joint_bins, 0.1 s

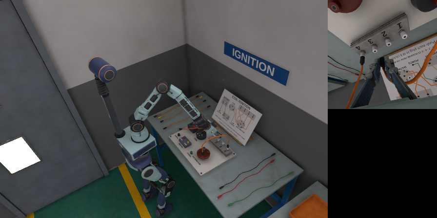R joints 23 37 -26 110 89 26 -98, 510 -378 154, 52 -21 -83, 38 92 1, 14. Torso joints 398. Base. Camera -427 -1193 1518, 39 66 -65, 79 -60 -14

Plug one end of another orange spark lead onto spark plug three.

129 131 130 128 141 125 119 0 128 128 128 128
